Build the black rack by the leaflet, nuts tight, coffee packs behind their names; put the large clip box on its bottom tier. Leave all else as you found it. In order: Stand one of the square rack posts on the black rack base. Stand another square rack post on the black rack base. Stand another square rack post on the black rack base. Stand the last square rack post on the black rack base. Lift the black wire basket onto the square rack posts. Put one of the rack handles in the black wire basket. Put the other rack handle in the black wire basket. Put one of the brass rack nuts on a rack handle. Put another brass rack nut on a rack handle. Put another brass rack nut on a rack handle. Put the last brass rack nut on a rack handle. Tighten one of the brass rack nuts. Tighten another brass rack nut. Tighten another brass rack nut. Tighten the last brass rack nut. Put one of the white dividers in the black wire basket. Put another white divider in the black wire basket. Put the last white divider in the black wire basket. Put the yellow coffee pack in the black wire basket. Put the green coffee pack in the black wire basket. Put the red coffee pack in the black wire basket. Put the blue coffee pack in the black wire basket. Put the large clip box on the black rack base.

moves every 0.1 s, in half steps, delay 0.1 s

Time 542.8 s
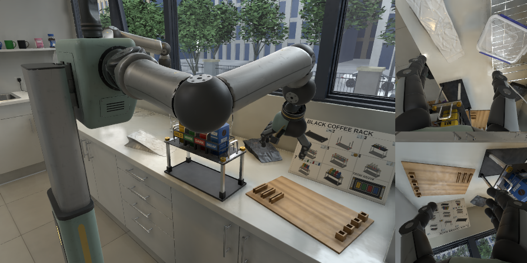C519 R565579430509587549422476557098t500441645i523557647m500557647r477557647e499525353 L450587630499600501589500546126t500574646i523427647m500426647r477400631e386492600

L497524512494486485500r500499499
L498532518492478479500e461548514
L496538523491474475500e453564515
L496540523491476475500r500499499e449558510
L496540521491474475500e452552505
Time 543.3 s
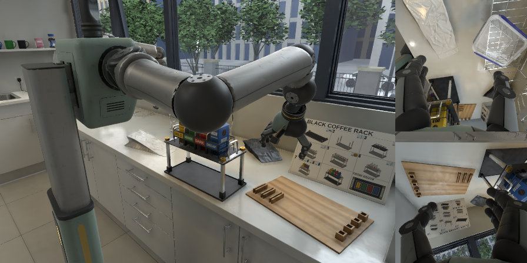C519 R565579430509587549422476557098t500441645i523557647m500557647r477557647e499525352 L451594634515599496580490560126t500576645i523426647m500426647r477399630e376501603

L498540520491474473500r500498498e454544501
L498540520491474473500
L498540520491474473500
L498540520491474473500
L496540521491474473500
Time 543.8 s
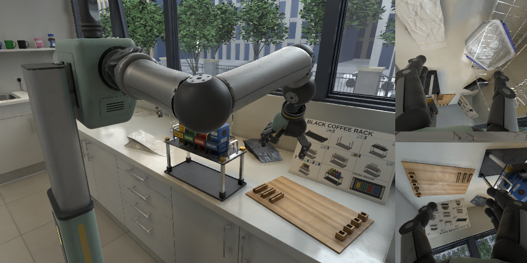C519 R565579430509587549422476557098t500441645i523557647m500557647r477557647e499525353 L451604640537593494561480577126t500576645i523426647m500426647r477399631e363514603

L498540520491476475500
L498542518491476475500
L500540518491474473500
L500540518491474473500
L498542518491474473500
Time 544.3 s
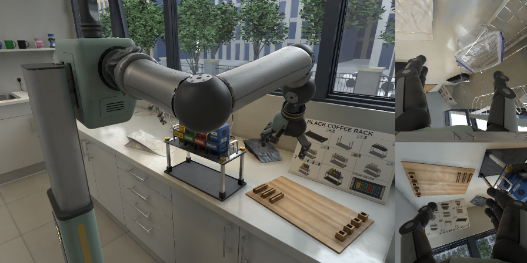C519 R565579430509587549422476557098t500441645i523557647m500557647r477557647e499525353 L452616646561579499532477592126t500576645i523426647m500426647r477399631e356523602

L500542518491474473500
L502540518491474473500
L502542518491474473500
L504542518491474473500
L506542515491474473500
